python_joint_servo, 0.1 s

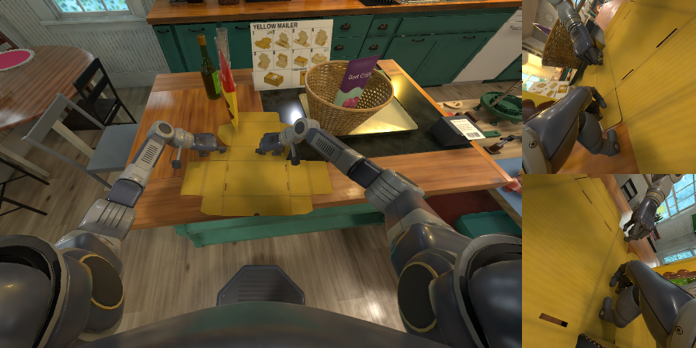R joints 21 56 -73 54 83 -50 -74, 607 -35 -1, 30 0 -95, 6 100 2, 11, tips 17 28 105, 18 65 106, 6 43 74, -10 40 66, -21 39 60. L joints 38 49 -58 52 84 -65 -94, 607 198 0, 30 -7 -95, -14 98 -12, 29, tips 15 -17 107, 16 -78 108, 6 -43 74, -10 -40 66, -22 -39 59. Torso joints 640. Base. Head 0 57. Camera 102 0 627, 54 0 -84, 0 -100 0
right.servo_j([0.368, 0.979, -1.283, 0.945, 1.450, -0.876, -1.297])
right.gripper.move(0.011)
right.move_thumb(0.017, 0.028, 0.105)
right.move_index(0.018, 0.065, 0.106)
right.move_middle(0.006, 0.043, 0.074)
right.move_ring(-0.010, 0.040, 0.066)
right.move_little(-0.021, 0.039, 0.060)
left.servo_j([0.667, 0.861, -1.007, 0.914, 1.459, -1.134, -1.649])
left.gripper.move(0.029)
left.move_thumb(0.015, -0.017, 0.107)
left.move_index(0.016, -0.078, 0.108)
left.move_middle(0.006, -0.043, 0.074)
left.move_ring(-0.010, -0.040, 0.066)
left.move_little(-0.022, -0.039, 0.059)
torso.move(0.640)
base.move(0.000, 0.000, 0.000)
head.move(-0.004, 0.997)

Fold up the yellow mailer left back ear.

right.servo_j([0.358, 0.975, -1.280, 0.925, 1.457, -0.874, -1.310])
right.gripper.move(0.015)
right.move_thumb(0.018, 0.026, 0.107)
right.move_index(0.017, 0.069, 0.108)
left.servo_j([0.659, 0.863, -1.005, 0.900, 1.463, -1.131, -1.654])
left.gripper.move(0.030)
left.move_thumb(0.016, -0.016, 0.107)
left.move_ring(-0.010, -0.041, 0.066)
left.move_little(-0.021, -0.040, 0.059)
torso.move(0.639)
head.move(-0.003, 0.995)
